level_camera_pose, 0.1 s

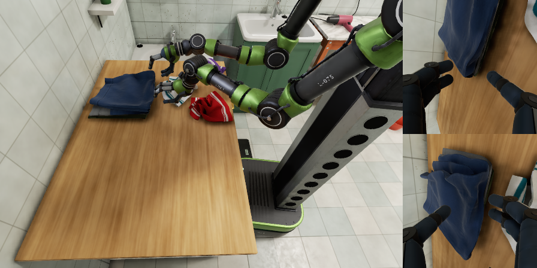R -197 603 877, -65 76 2, 74 62 25, 53, tips 0 -36 145, 12 34 146, -12 34 146. L -160 629 707, -85 52 4, 52 84 15, 48, tips 0 33 146, 12 -32 147, -12 -31 147. Base. Camera 1564, 3 78 62, 100 -3 0
R451651469435576502574562525053t500500500i500500500m500500500 L460657427415552504552584515048t500500500i500500500m500500500 B500500500

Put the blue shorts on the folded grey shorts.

R450651469435576502574562525054 L460658427415552504552584515048t500501500i500500499m500499500
